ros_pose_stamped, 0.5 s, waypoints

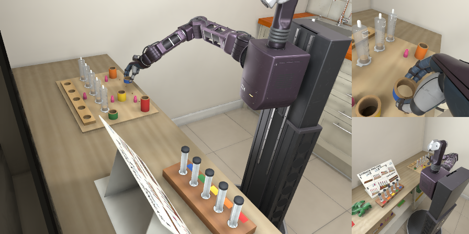R 502 -465 99, 42 10 -90, 24 -97 1, 34, tips 13 17 104, 20 63 105, 5 63 105, -8 34 48, -18 34 43. Base. Camera 678 835 765, -26 -78 -56, -96 28 6
pose: {position: {x: 0.5023, y: -0.4646, z: 0.0995}, orientation: {x: -0.969, y: -0.117, z: -0.218, w: 0.023}}
gripper: {position: 0.0339}
thumb: {thumb_x: 0.0133, thumb_y: 0.0167, thumb_z: 0.1042}
index: {index_x: 0.0200, index_y: 0.0635, index_z: 0.1050}
middle: {middle_x: 0.0049, middle_y: 0.0629, middle_z: 0.1047}
ring: {ring_x: -0.0080, ring_y: 0.0344, ring_z: 0.0482}
little: {little_x: -0.0180, little_y: 0.0341, little_z: 0.0433}
base: {forward: 0.0000, left: 0.0000, turn_left: 0.000}

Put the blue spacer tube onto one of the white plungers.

pose: {position: {x: 0.4824, y: -0.3394, z: 0.1148}, orientation: {x: -0.941, y: -0.256, z: -0.212, w: 0.059}}
gripper: {position: 0.0192}
thumb: {thumb_x: 0.0142, thumb_y: 0.0344, thumb_z: 0.1001}
index: {index_x: 0.0190, index_y: 0.0536, index_z: 0.1031}
middle: {middle_x: 0.0048, middle_y: 0.0542, middle_z: 0.1026}
ring: {ring_x: -0.0087, ring_y: 0.0359, ring_z: 0.0468}
little: {little_x: -0.0179, little_y: 0.0347, little_z: 0.0431}
base: {forward: -0.0001, left: 0.0001, turn_left: 0.000}
